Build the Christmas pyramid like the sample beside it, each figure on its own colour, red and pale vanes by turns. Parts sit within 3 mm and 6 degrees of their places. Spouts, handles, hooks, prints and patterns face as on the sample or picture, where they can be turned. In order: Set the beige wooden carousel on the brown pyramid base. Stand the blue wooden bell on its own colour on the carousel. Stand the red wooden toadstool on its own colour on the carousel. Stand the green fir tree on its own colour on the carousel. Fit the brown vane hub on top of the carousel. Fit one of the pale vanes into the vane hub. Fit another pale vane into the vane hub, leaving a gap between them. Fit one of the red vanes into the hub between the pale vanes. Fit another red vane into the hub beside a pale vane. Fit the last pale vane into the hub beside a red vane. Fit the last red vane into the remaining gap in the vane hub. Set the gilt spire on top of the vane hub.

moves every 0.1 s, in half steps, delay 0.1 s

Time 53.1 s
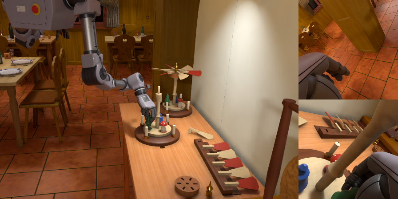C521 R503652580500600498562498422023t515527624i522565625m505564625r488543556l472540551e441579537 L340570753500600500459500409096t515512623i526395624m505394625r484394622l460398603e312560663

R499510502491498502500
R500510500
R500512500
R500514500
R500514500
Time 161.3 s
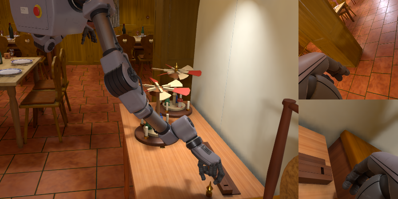C521 R562660462503598482586488451031t515524624i523571626m505570625r489540566l473538559e479564463 L397570716500600500443500418096t515512623i526395624m505394625r484394622l460398603e353560632

R500540494t500504500i499494500m500495500
R499520496t500504500i499494500m500495500
Rt500504500i499494500m500495500
Rt500504500i499494500m500495500
Rt500504500i500495500m500495500
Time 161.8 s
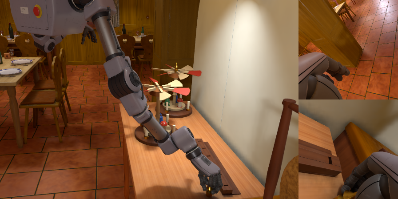C521 R562669460503598482586488451017t515530624i522561626m505563625r489540566l473538559e480569472 L397570716500600500443500418096t515512623i526395624m505394625r484394622l460398603e353560632

Rt501500500i500499499m500495500
Rt502513496i499493497m500495497r500500499l500500499
R500498500t503525491i499487495m500491495r500500497l500500497
R500486500t503527489i499487495m500491494
R501470504t502524490i499487495m500490495r500500497
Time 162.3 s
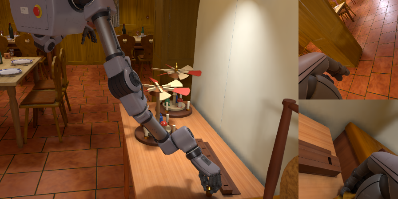C521 R562669460503598482586488451009t515534624i521558625m505558625r489540564l473538558e480569472 L397570716500600500443500418096t515512623i526395624m505394625r484394622l460398603e353560632

R495450524500492500500i499486495m500489495r500500497l500500498
R486438550500484500500m500488494l500500498
R478432571500478500500t503523491i499485495r500500497l500500498
R475436582502474501500t504525489i499484494m500487493r500501497l500501498
R475436589502472501500t503524490i499485494l500501498
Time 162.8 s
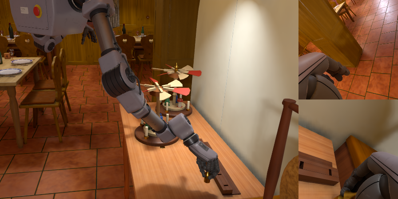C521 R560656469505598482591488459008t514535623i521558625m505559625r489540560l473538555e476562459 L397570716500600500443500418096t515512623i526395624m505394625r484394622l460398603e353560632

R475436589502472501500t503523490m500488494r500501498l500501498
R475436589502472501500t503522491i499486494r500501498l500501498
R475436591502472501500i499487495r500501499
R475436589502472501500m500489494r500502499l500501499
R475436589502472501500
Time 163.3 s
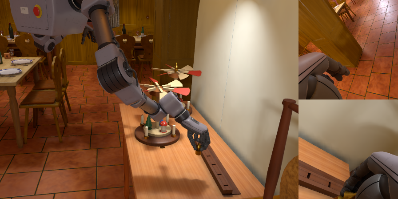C521 R554639492509598485598488483008t514535623i521557625m505558625r488542556l472539552e475556451 L397570716500600500443500418096t515512623i526395624m505394625r484394622l460398603e353560632

R475436589502472499500
R475436591502472499500
R475434591502472501500
R476436587502474501500
R475436589502472501500
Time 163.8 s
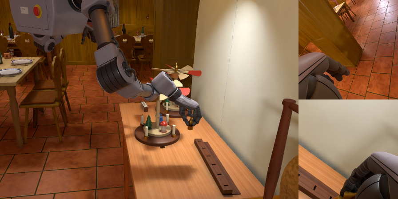C521 R548622515513599490599488507008t514535623i521557625m505558625r488543556l472540551e474556451 L397570716500600500443500418096t515512623i526395624m505394625r484394622l460398603e353560632

R473438588502472501500
R476436587502472501500
R475436589504472501500
R476438587502472501500
R474440586502470501500
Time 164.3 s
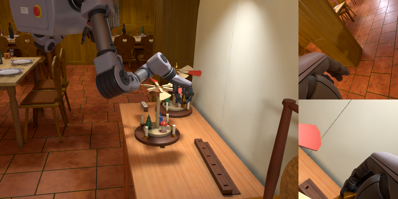C521 R542606538515599495594487531008t514535623i521557625m505558625r488543556l472540551e472565461 L397570716500600500443500418096t515512623i526395624m505394625r484394622l460398603e353560632

R476452572502468501500
R475462561500464500500
R476474549501462498500
R476480543501462498500
R477484537501460498500
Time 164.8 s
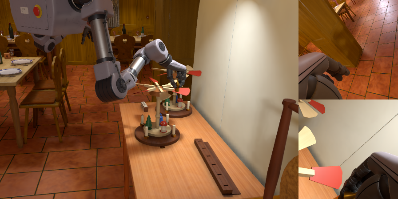C521 R535594557516599500581487558008t514535623i521557625m505558625r488543556l472540551e468574476 L397570716500600500443500418096t515512623i526395624m505394625r484394622l460398603e353560632

R478488535500460500500
R479492531500460500500
R478494527500462500500
R478496525500460500500
R478496525500460500500
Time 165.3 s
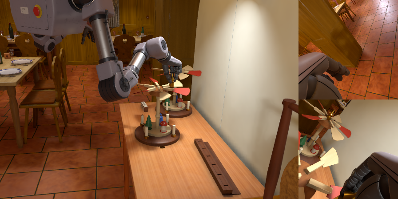C521 R529591566516599505555486582008t514535623i521557625m505558625r488543556l472540551e471574476 L397570716500600500443500418096t515512623i526395624m505394625r484394622l460398603e353560632

R481498524500460500500
R479498523501460498500
R480498521501462498500
R479500523500460500500
R481500522498460499500
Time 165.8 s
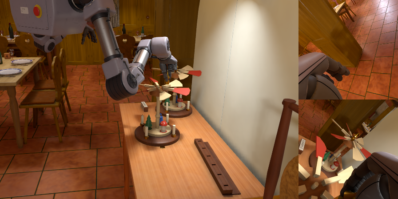C521 R524591572515598510523486596008t514535623i521557625m505558625r488543556l472540551e478571474 L397570716500600500443500418096t515512623i526395624m505394625r484394622l460398603e353560632

R481498522498460499500
R479500523500462500500
R479500523500462500500
R479506523500460500500
R481512522501462498500
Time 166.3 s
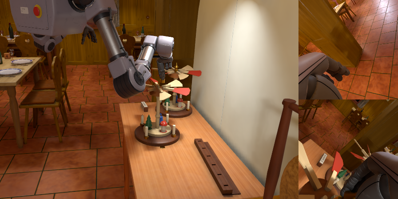C521 R518591578512598514488487598008t514535623i521557625m505558625r488543556l472540551e484570478 L397570716500600500443500418096t515512623i526395624m505394625r484394622l460398603e353560632

R487520515500472500500
R489526509500484500500
R495518505500492500500
R498508499
hold
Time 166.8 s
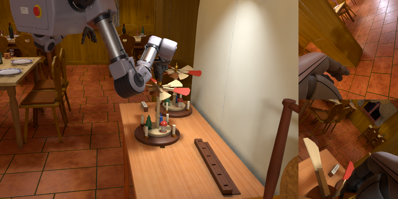C521 R515596582509598517466487593008t514535623i521557625m505558625r488543556l472540551e484573484 L397570716500600500443500418096t515512623i526395624m505394625r484394622l460398603e353560632

hold
R501504498501502498500
R501510496
R499512498499500498500t504522492m500488494
R498512499
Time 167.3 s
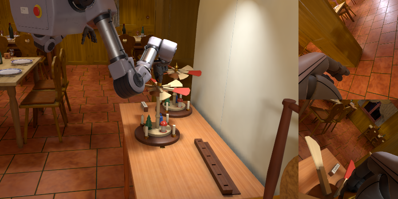C521 R515597582510598517467488593008t514535623i521557625m505558625r488543556l472540551e483573484 L397570716500600500443500418096t515512623i526395624m505394625r484394622l460398603e353560632

R500512500
R501514498
R500516500
R500520500
R500520500
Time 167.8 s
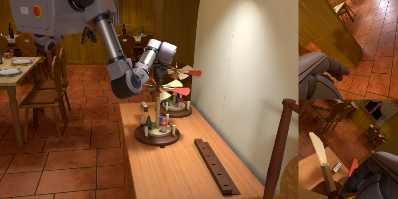C521 R515600581511598516466488593008t515535624i521557625m505558625r488543556l472540551e481574484 L397570716500600500443500418096t515512623i526395624m505394625r484394622l460398603e353560632

R500516500
hold
hold
R499508498t502518494i499490497m500492497
R499500498t501506498i500497499m500497499
R499500498500502500500t500499500i500500499m500501500
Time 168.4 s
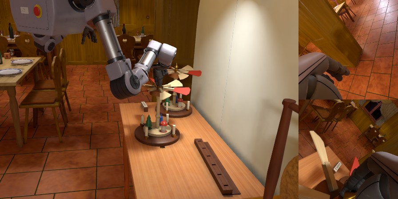C521 R515601582511598516466488593008t515535624i521557625m505558625r488543556l472540551e480574485 L398570716500600500443500418096t515512623i526395624m505394625r484394622l460398603e353560632

R500500500i500501500
Rt500499500
Rt500499500i500501500m500501499
Rt500497500i500503500m500503500
R500498500t500493500i501509500m500507500r500499503l500499502
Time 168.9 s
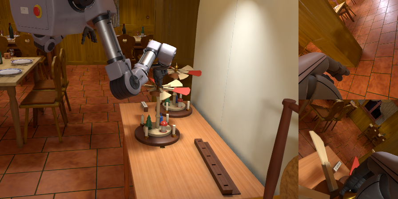C521 R515601581511598516467488594012t514532624i522559625m505561625r488543556l472540551e480574485 L397570716500600500443500418096t515512623i526395624m505394625r484394622l460398603e353560632

R500490500t501488500i501513500m500511500r500498506l500499504
R500478500t501487500i501512500m500511500r500497507l500499504
R500458500t500493500i501507500m500507500r500498506l500499505
R500442500i500502500r500499504l500499504
R502434501t500501500r500500503l500499503
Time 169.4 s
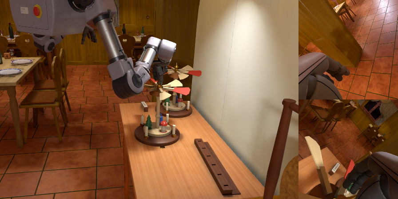C521 R515595581511598516467488594040t515519624i523574625m505574625r489540564l473538557e482573484 L397570716500600500443500418096t515512623i526395624m505394625r484394622l460398603e353560632

R502430501
R500430500l500500501
R500434500t500500501
R500452500
R499468502
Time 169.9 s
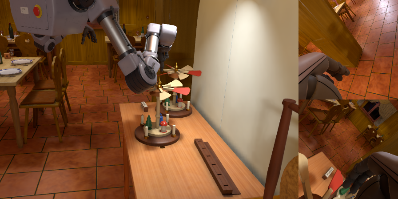C521 R515578581511598516467488594039t515520624i523574625m505574625r489540566l473538559e494566482 L397570716500600500443500418096t515512623i526395624m505394625r484394622l460398603e353560632

R499486502
R500496500
hold
hold
hold
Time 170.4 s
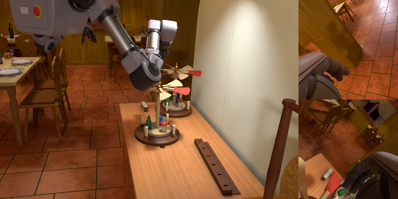C521 R515575582511598516467488594039t515520625i523574625m505574625r489540566l473538559e498564482 L397570716500600500443500418096t515512623i526395624m505394625r484394622l460398603e353560632

hold
hold
hold
hold
hold
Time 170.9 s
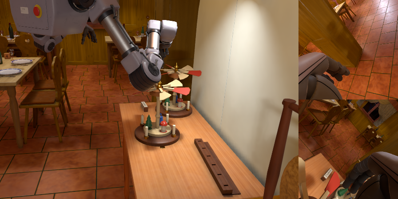C521 R515575582511598516467488594039t515520625i523574625m505574625r489540566l473538559e498564482 L397570716500600500443500418096t515512623i526395624m505394625r484394622l460398603e353560632

hold
hold
hold
hold
hold
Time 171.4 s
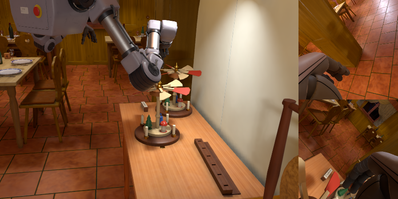C521 R515575582511598516467488594039t515520625i523574625m505574625r489540566l473538559e498564482 L397570716500600500443500418096t515512623i526395624m505394625r484394622l460398603e353560632

done
